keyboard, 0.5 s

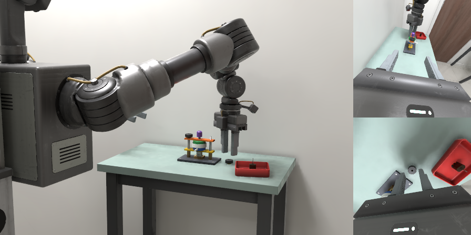R 172 334 1389, 0 100 0, 56 0 -83, 35. L -134 246 1514, 89 26 -37, -38 0 -92, 70. Base. Camera 379, 0 16 99, 100 -1 0

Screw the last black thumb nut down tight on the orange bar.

R> d1 f13
